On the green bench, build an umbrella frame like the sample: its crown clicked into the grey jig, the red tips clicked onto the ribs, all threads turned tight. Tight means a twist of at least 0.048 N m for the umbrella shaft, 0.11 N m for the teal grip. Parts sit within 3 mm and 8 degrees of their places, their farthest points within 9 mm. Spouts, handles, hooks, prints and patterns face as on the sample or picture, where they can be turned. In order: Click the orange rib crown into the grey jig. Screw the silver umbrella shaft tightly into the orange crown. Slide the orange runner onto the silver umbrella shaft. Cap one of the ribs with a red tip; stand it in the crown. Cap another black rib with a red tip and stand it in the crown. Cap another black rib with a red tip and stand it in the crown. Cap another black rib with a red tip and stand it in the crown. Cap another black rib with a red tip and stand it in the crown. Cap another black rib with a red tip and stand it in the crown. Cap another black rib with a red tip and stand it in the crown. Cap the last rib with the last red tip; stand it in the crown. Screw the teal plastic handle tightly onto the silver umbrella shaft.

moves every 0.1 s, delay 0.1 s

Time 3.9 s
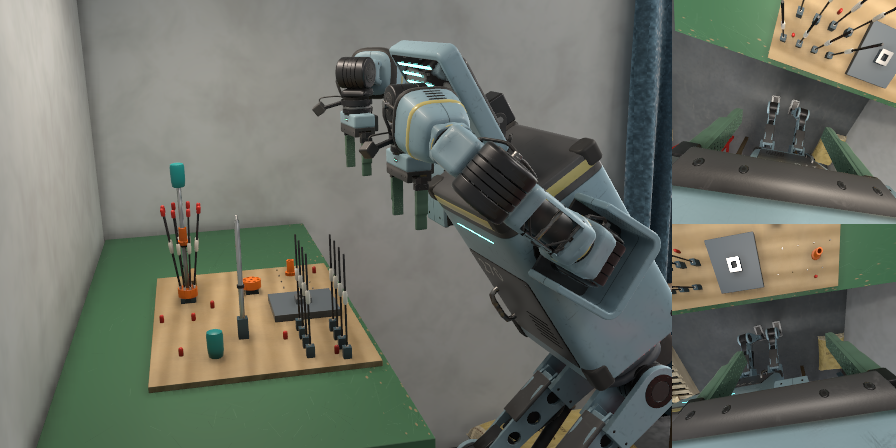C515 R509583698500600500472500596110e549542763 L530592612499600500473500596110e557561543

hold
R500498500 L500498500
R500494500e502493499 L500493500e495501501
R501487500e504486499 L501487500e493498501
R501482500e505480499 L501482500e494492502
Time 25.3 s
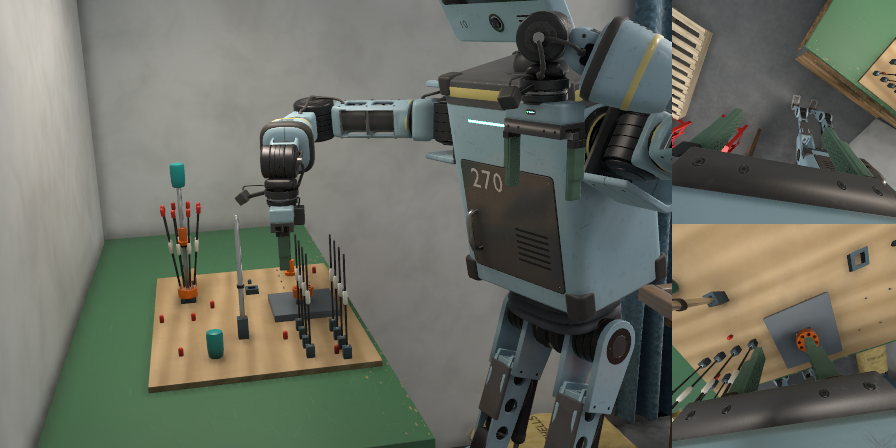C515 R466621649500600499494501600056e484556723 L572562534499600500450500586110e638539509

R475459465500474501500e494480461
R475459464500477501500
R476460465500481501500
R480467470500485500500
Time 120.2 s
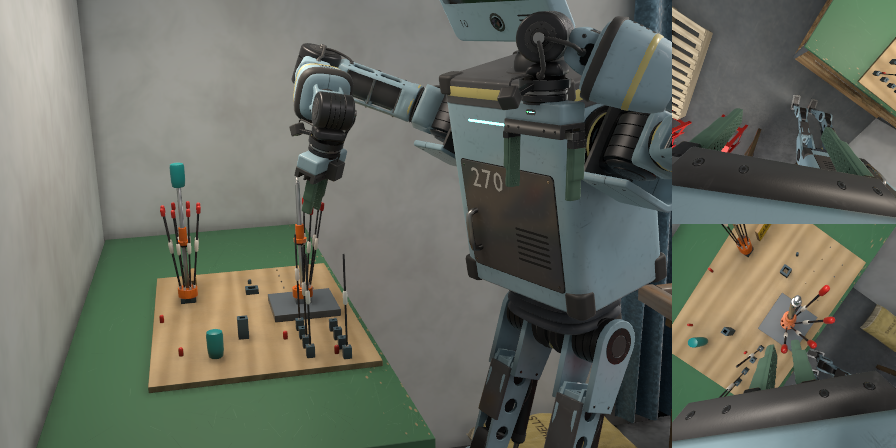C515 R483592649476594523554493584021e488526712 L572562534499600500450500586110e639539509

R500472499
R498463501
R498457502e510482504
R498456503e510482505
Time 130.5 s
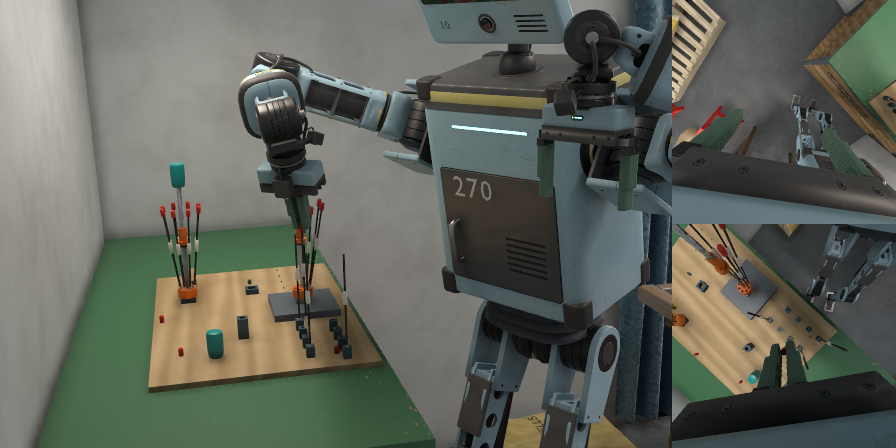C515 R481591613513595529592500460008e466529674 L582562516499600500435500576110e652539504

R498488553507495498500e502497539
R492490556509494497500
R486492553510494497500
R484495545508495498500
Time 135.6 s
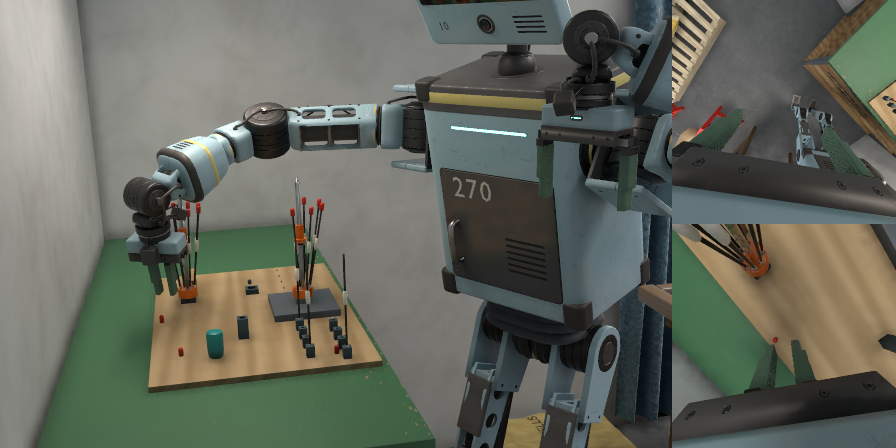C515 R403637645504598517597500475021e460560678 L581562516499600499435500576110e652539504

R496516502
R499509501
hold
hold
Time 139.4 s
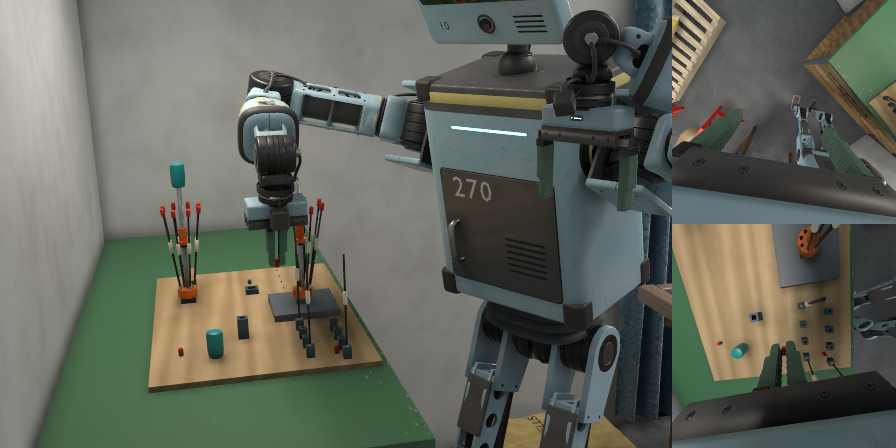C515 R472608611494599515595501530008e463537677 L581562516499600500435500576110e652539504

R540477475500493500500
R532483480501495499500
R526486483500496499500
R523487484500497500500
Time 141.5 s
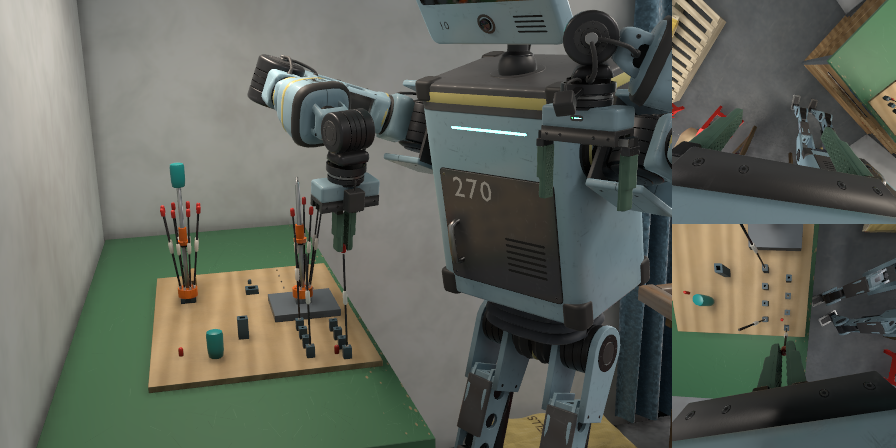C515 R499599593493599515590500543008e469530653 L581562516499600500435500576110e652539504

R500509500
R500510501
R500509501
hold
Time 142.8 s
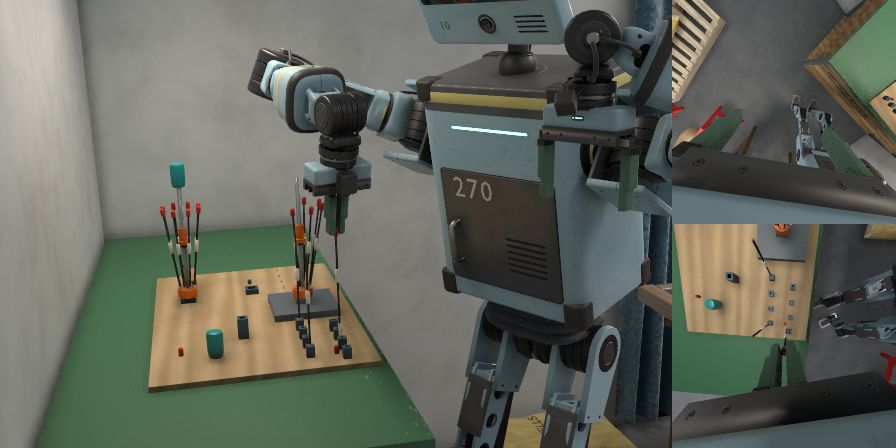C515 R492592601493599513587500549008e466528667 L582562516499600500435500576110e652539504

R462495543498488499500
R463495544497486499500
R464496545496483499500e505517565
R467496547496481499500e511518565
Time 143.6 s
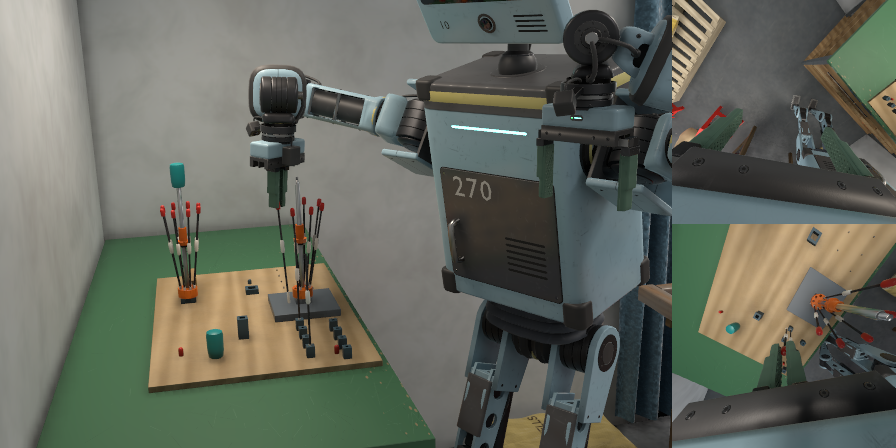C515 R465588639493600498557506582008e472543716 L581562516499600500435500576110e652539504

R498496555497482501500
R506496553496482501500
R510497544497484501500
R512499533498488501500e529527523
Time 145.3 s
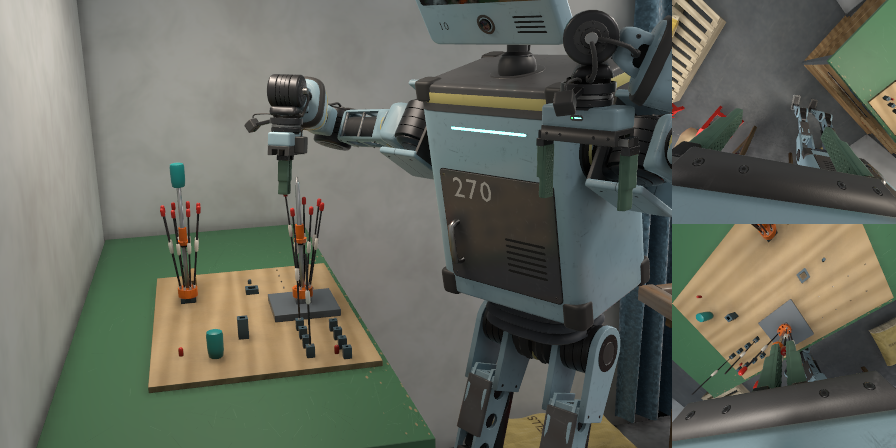C515 R468590672493599487521515597008e497566745 L581562516499600500435500576110e652539504

R501505499
R501505499
R500506499
R500506499500500499500
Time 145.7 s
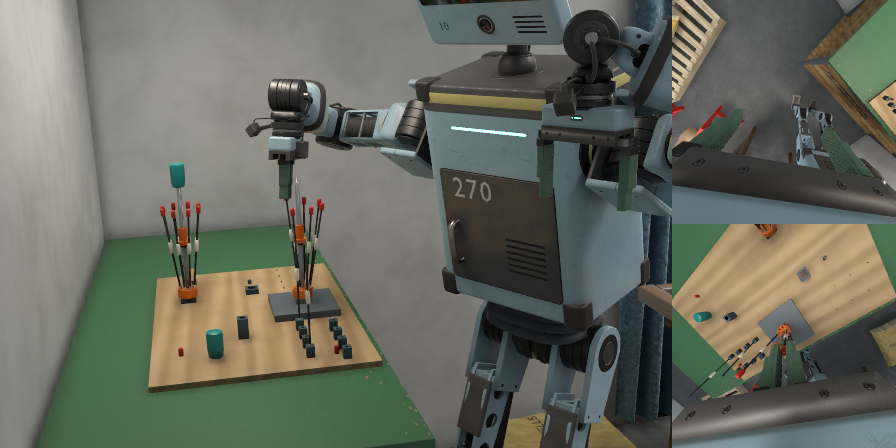C515 R468593671493599487521515597008e498566746 L581562516499600500435500576110e652539504

R501505500
R501505500
R501504499
hold
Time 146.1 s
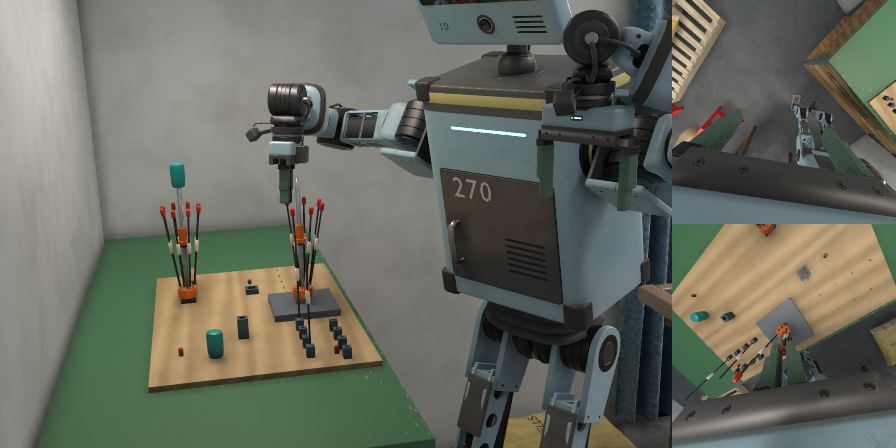C515 R469595671494599487521515597008e498566746 L581562516499600500435500576110e652539504

R500501500
hold
R500501500500500500513
R500501500
hold
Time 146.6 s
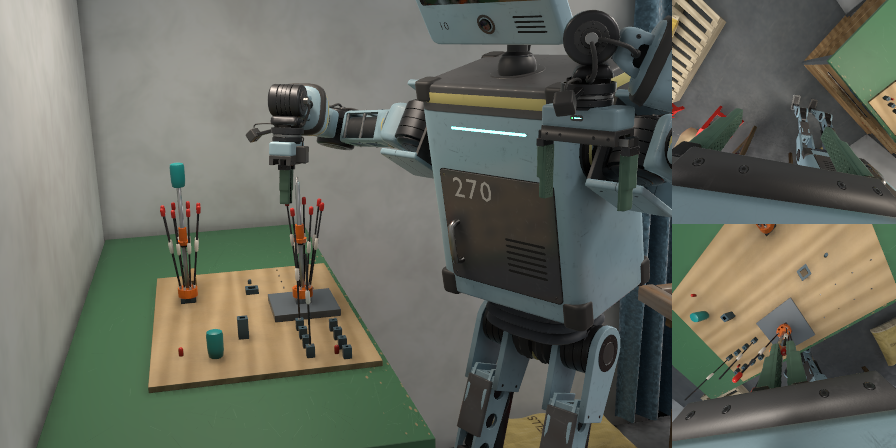C515 R469595671494599487521515597015e498566746 L581562516499600500435500576110e652539504

hold
hold
R500493501
R500484502
R497483496500499500500
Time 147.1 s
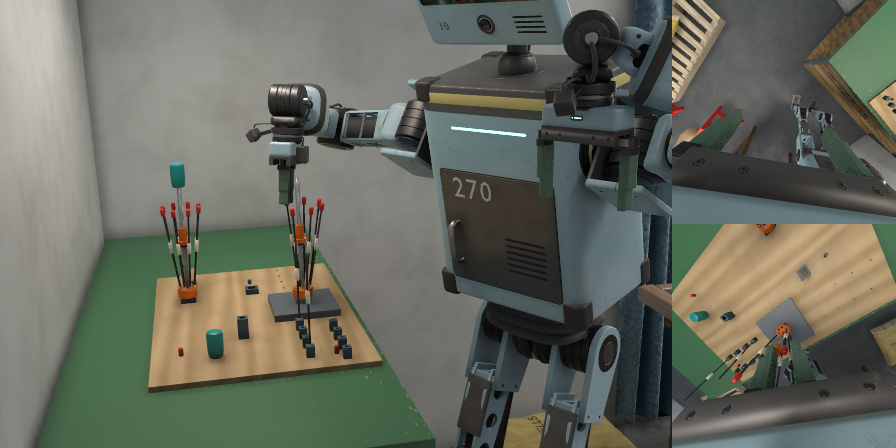C515 R469593671494599487521515597021e498566746 L581562516499600500435500576110e652539504

R491487487500497501500
R483492474501495502500
R475497462502494502500
R470506455502493502500
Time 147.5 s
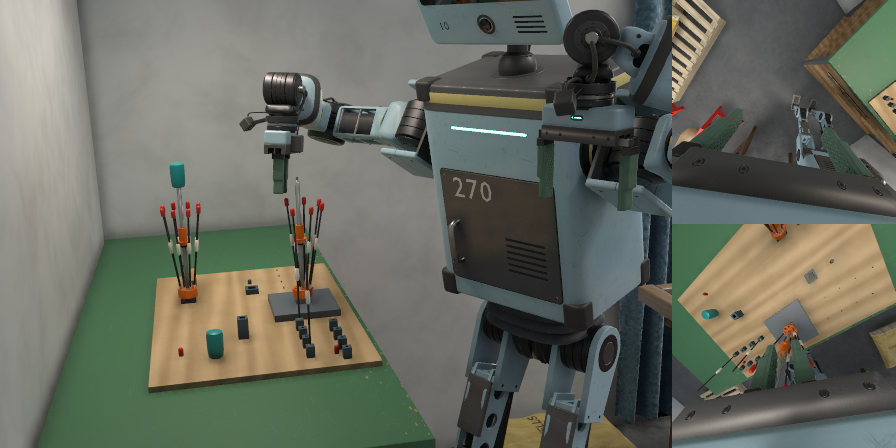C515 R463588664492599487516514598021e487557738 L582562516499600499435500576110e652539504

R469515453501493502500e467475464
R470524455501493503500e472479463
R471530458501492504500e475484462
R473536460502492503500e477489462
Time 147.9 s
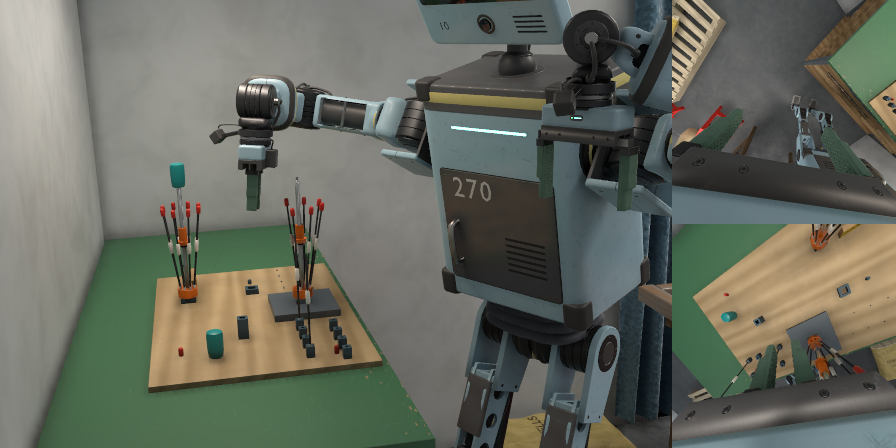C515 R452594646491599489506512599021e477550726 L581562516499600499435500576110e652539504

R474538461502492503500
R474538461502490503500
R474538462502489504500
R474539463502490504500
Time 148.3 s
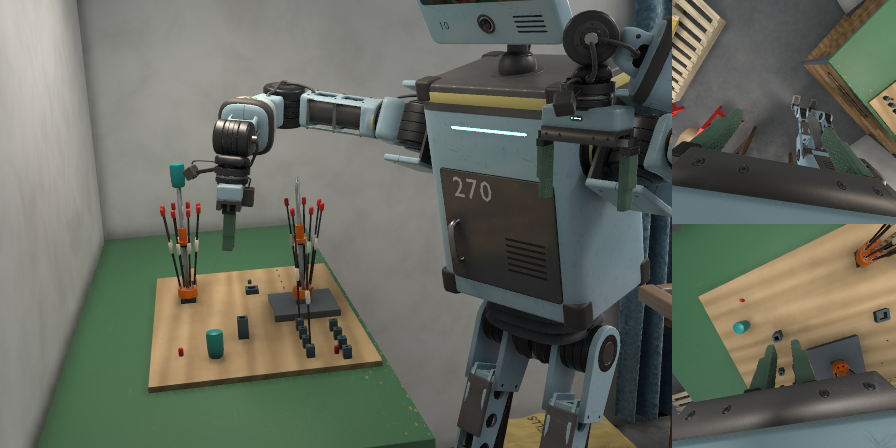C515 R440609629488599491493508599021e467547707 L581562516499600500435500576110e652539504

R474540464503491503500
R474541464502492503500
R475541465501493503500
R478536470501495502500e497516457
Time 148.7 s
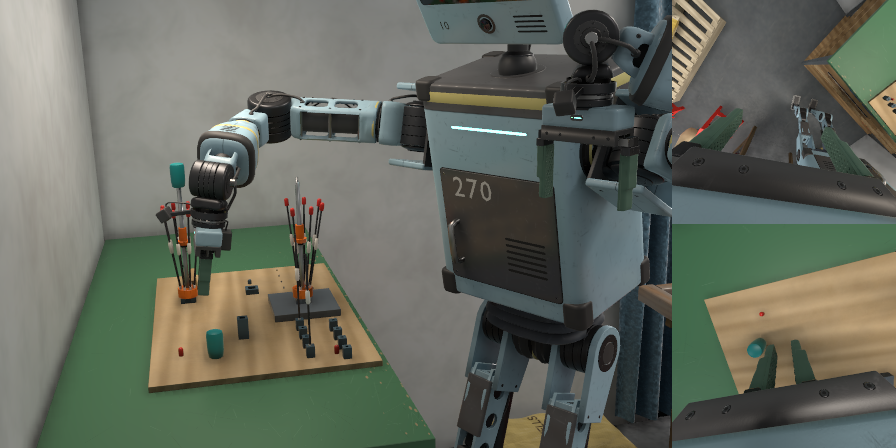C515 R429626613485599494479503598021e461551686 L581562516499600499435500576110e652539504

R483529477501496501500
R488522486
R493518494
R497511499
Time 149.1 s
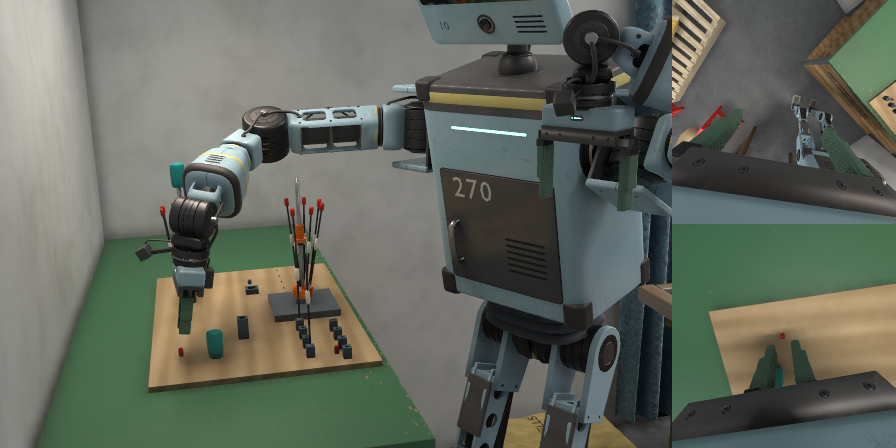C515 R421640603484599494473501596021e461558671 L581562516499600500435500576110e652539504

R499504500500500501500
hold
R500500500
hold
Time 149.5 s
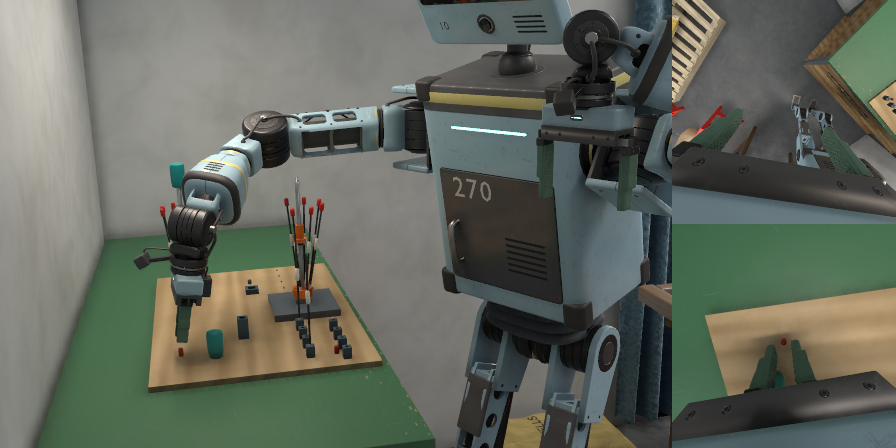C515 R420642602483598494473501596021e461560670 L581562516499600500435500576110e652539504

hold
hold
R499504500
R499509499
R498513499
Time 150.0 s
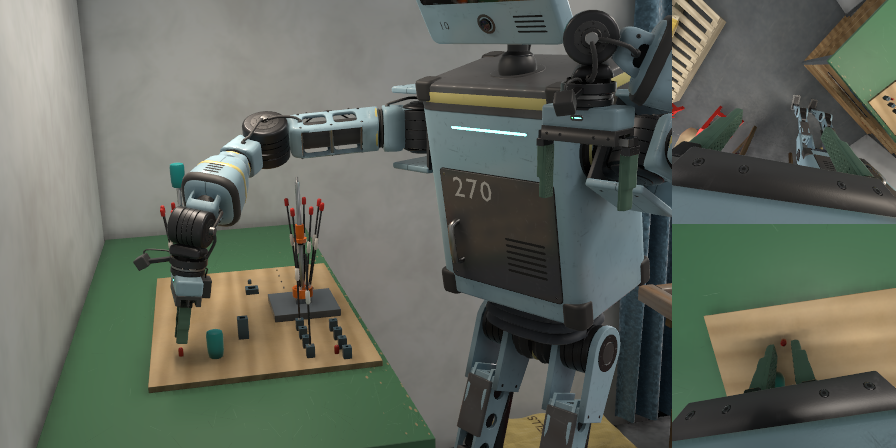C515 R420644602483598494473501596021e461560669 L581562516499600500435500576110e652539504

R497514499
R498511499
R499507499
R499503500
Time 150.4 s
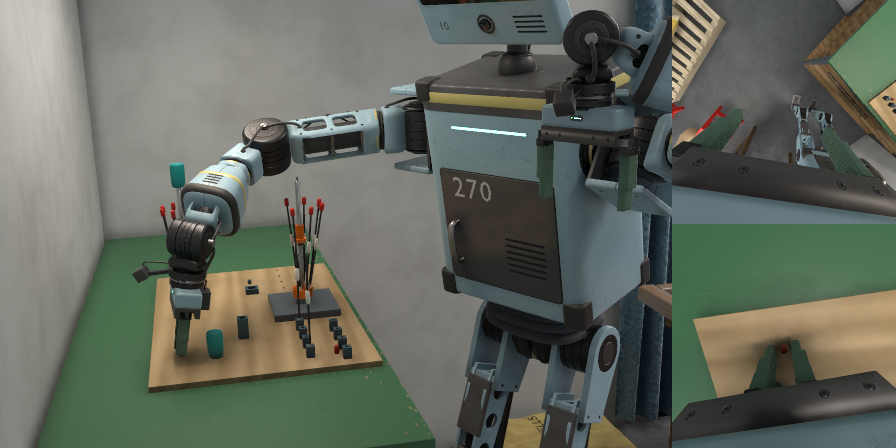C515 R419649602483598494473501596021e461564667 L581562516499600500435500576110e652539504

hold
hold
R500500500500500500479
hold
hold
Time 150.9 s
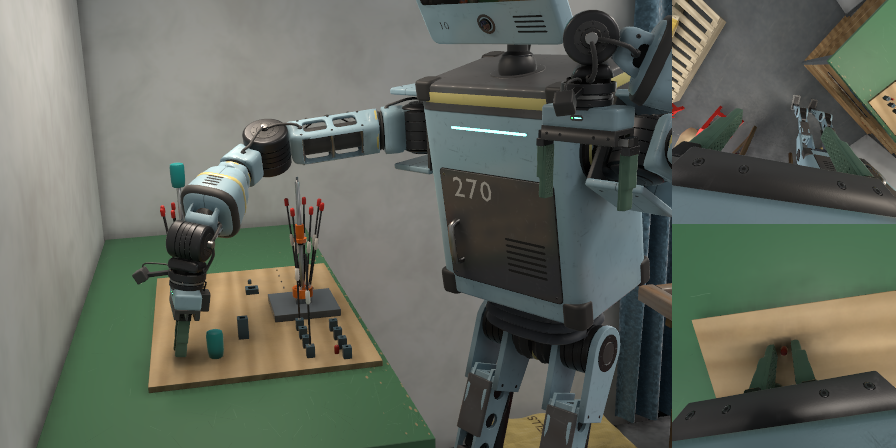C515 R419649602483598494473501596010e461564667 L581562516499600500435500576110e652539504

hold
R501499500
R502493500
R504484501
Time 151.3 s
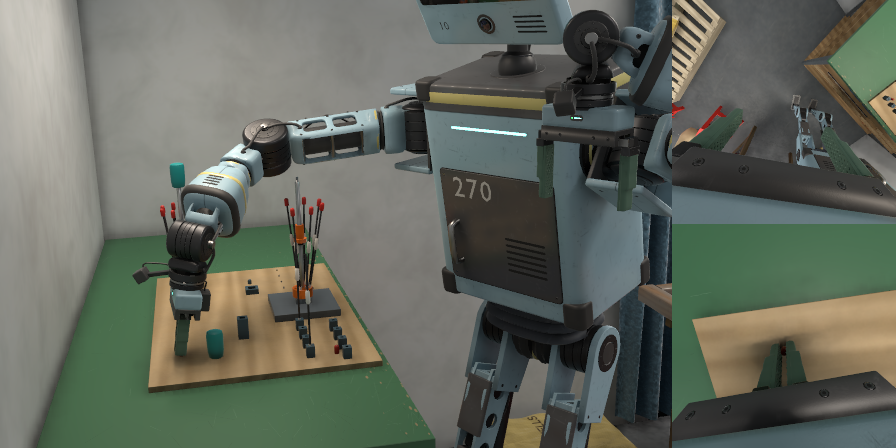C515 R419648602483598494473501596008e461563668 L581562516499600500435500576110e652539504

R511477499500499500500
R519472497500498500500
R527465496500497500500
R534459495500496499500e500474513
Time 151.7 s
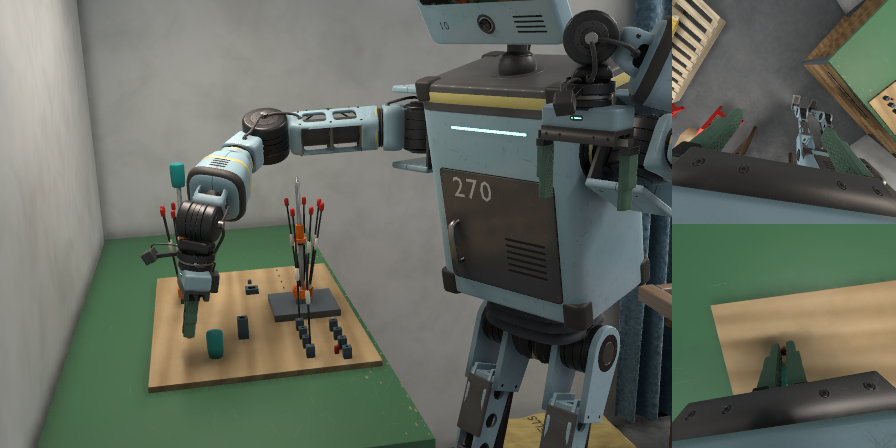C515 R425638601483598494471501596008e461558671 L581562516499600500435500576110e652539504

R540459495500495499500e501474511
R544461496500494499500
R545462496500494500500
R547464496501495500500
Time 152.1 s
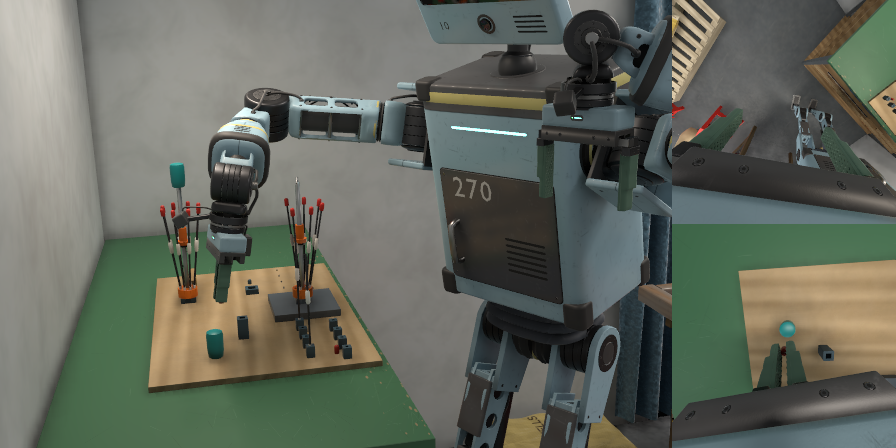C515 R446619599483598492463502593008e461546677 L581562516499600500435500576110e652539504

R547465496501496499500
R548466496500497499500
R548466497500498500500e505478494
R546467497500498500500e506477491
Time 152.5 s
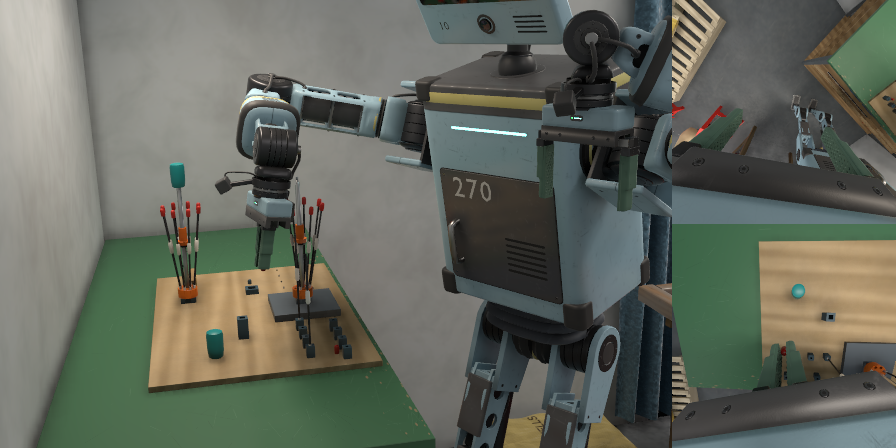C515 R464605597484598491459501591008e462540677 L581562516499600500435500576110e652539504

R541472497
R533480497501499499500
R520492498
R509502499
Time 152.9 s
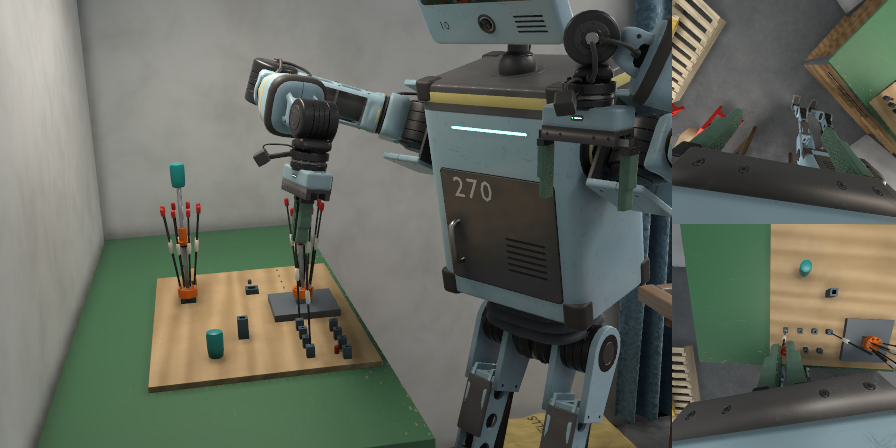C515 R480595596484598491457501590008e464532673 L582562516499600500435500576110e652539504

R503505500
hold
hold
hold
hold
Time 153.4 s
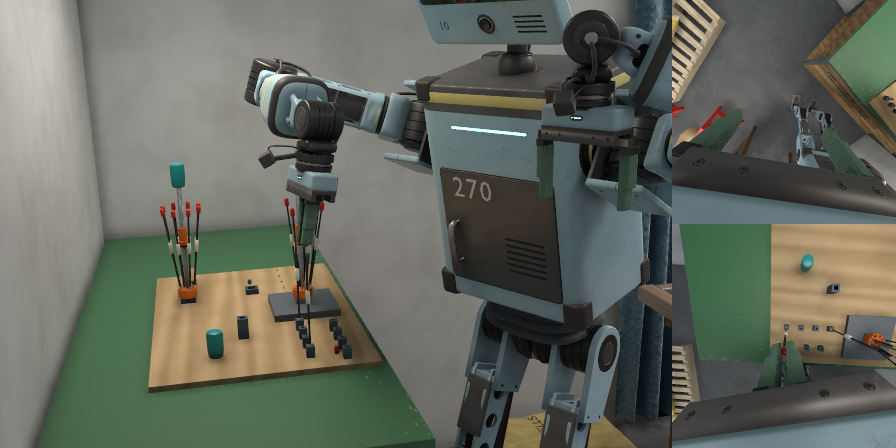C515 R481596596485598492457501590008e464532672 L581562516499600500435500576110e652539504

R499504500
R499507499499500500500
R499508499
R499507500
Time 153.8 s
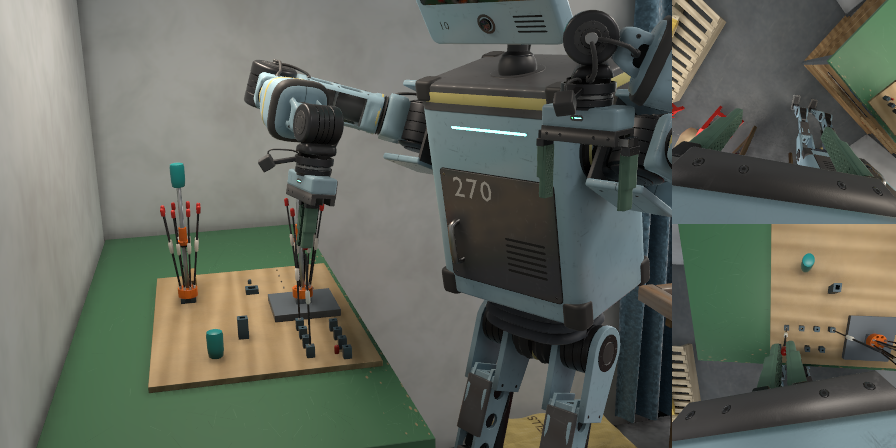C515 R481598596485598491457502590008e464533672 L581562516499600500435500576110e652539504

R500508500
R500509500
R500510500
R500510500
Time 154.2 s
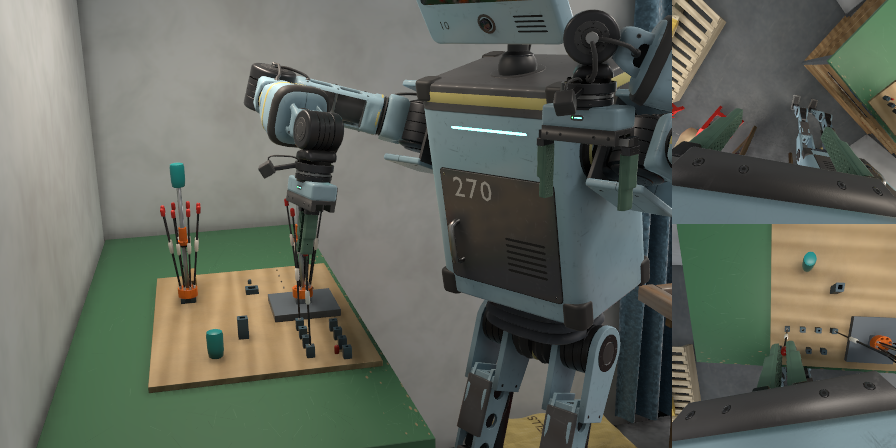C515 R481601596484598490457502590008e464534672 L582562516499600500435500576110e652539504

R500508501
R500506501
hold
hold
R499495501
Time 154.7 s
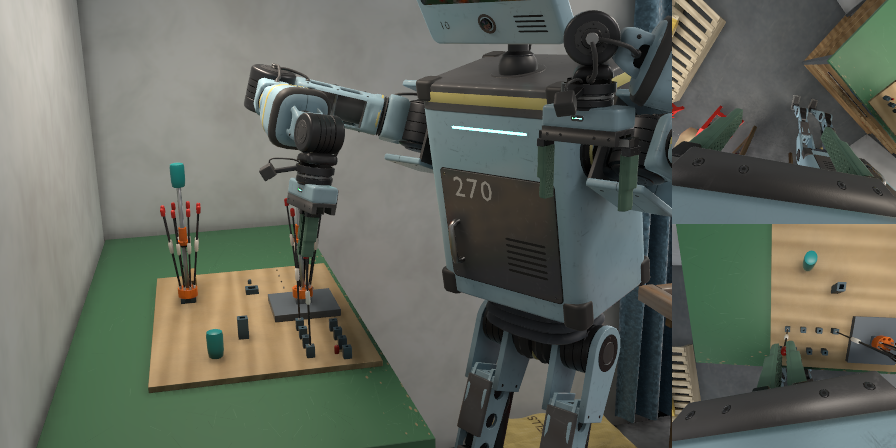C515 R481602595484598490457502590008e464535672 L582562516499600500435500576110e652539504

R499484501e503489502
R499476502
R498477506
R493484518500499499500
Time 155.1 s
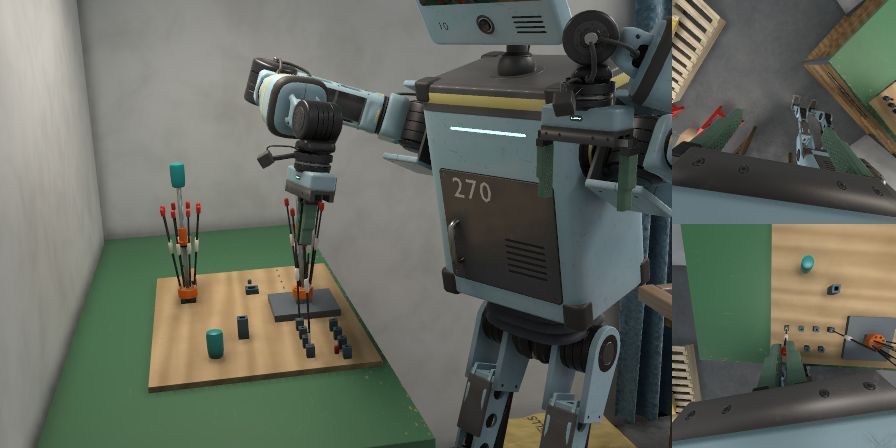C515 R481595596485598491457502590008e464532673 L581562516499600500435500576110e652539504

R487490531
R482494544500499498500
R479494552500499498500
R478494555500498498500e511517563
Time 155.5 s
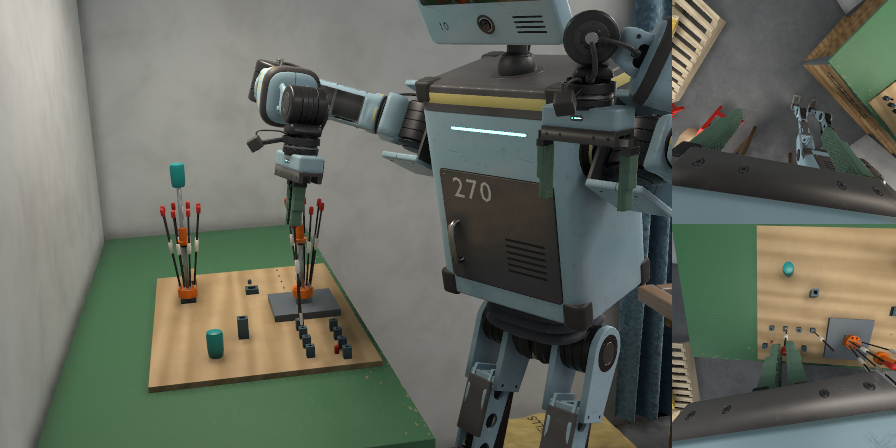C515 R473590614487599490455504589008e466535695 L581562516499600500435500576110e652539504

R479493556500497497500e517518562
R482494556499496495500
R484496557499496493500
R487496558499496493500
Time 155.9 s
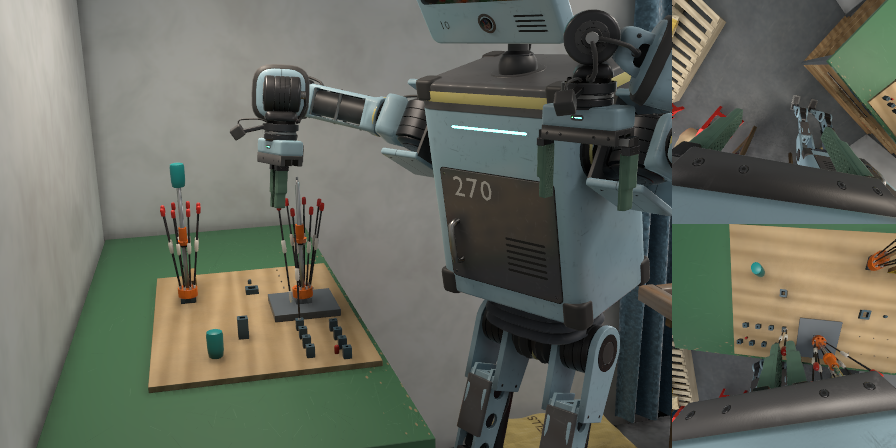C515 R465587639495599487451509587008e475546722 L581562516499600500435500576110e652539504

R490495557499496494500
R492496549499496495500
R494499538500497496500
R497504523
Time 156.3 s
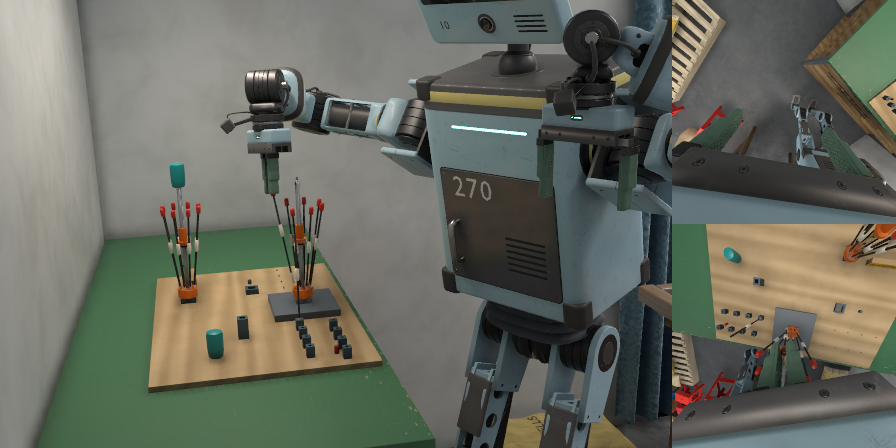C515 R462586661503599485447515583008e486556737 L581562516499600500435500576110e652539504

R499508510
R500507502500500500500
hold
R500500500
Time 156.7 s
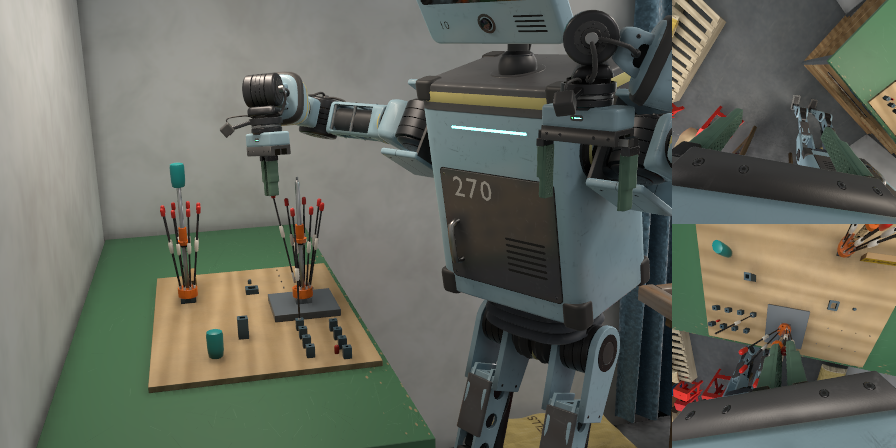C515 R462589663504599485446515583008e488558739 L581562516499600500435500576110e652539504

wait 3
R500501499
R500504499
R501506499
R501506500
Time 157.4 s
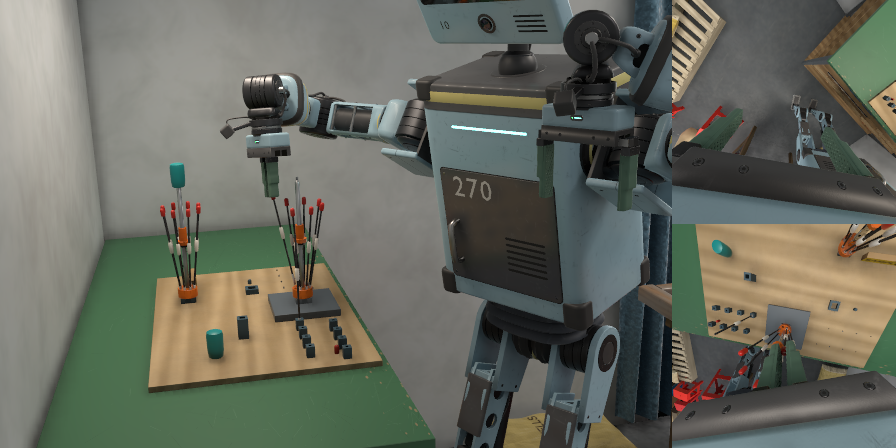C515 R462590663504599485447515583008e488558739 L581562516499600500435500576110e652539504

R501505500
R501505500
R501506500
R501506500
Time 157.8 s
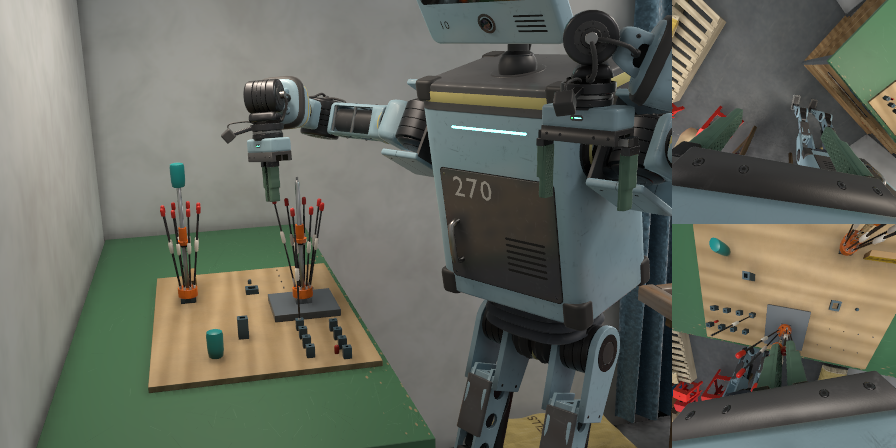C515 R462592663504599485447515583008e489559739 L581562516499600500435500576110e652539504

R501506499
R501506499
R501505500
R501503500
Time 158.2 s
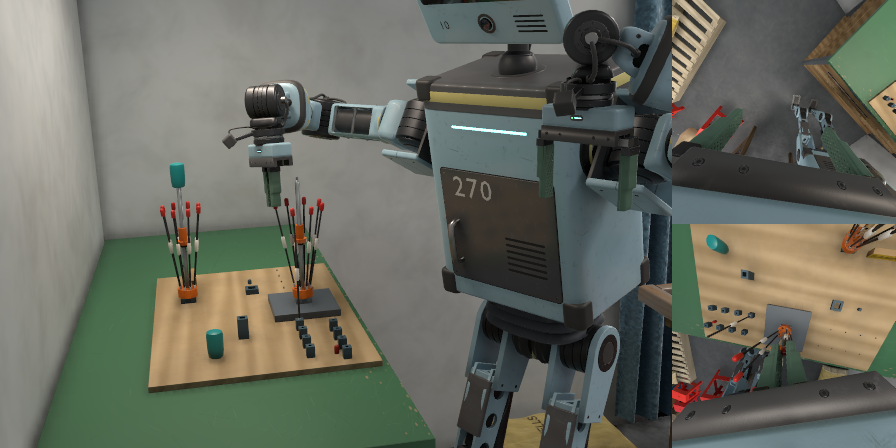C515 R463595663504599485447515583008e489559740 L581562516499600500435500576110e652539504

hold
R500501500
hold
R500501500500500500511
hold
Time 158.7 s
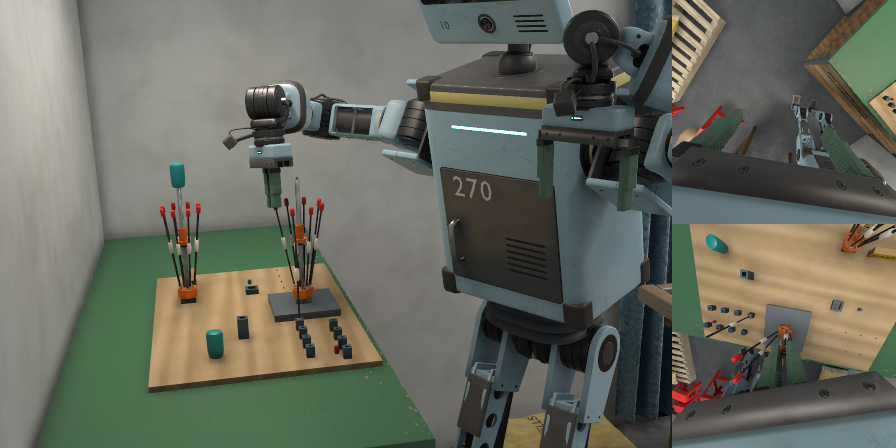C515 R463595663504599485447515583008e489559740 L581562516499600500435500576110e652539504

hold
hold
R500499500
R500491501
R500482501
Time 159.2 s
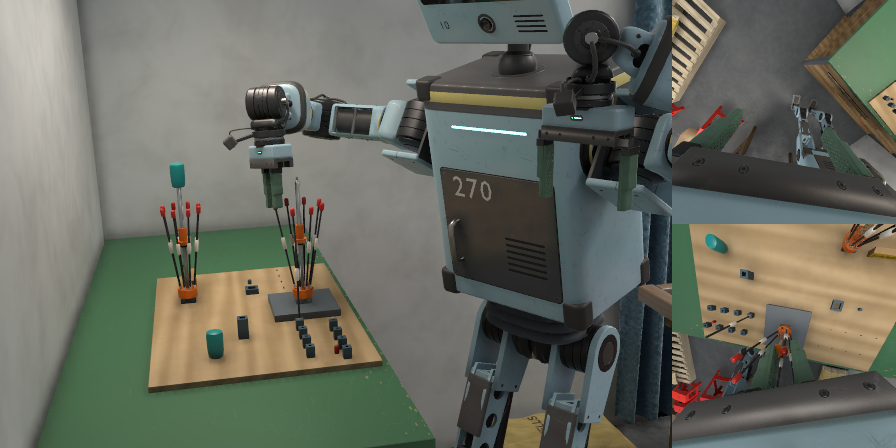C515 R463594663504599485447515583019e489559740 L581562516499600500435500576110e652539504

R502483492501496501500
R505488479501492501500
R510493463502486502500
R514497450502481503500e469472464
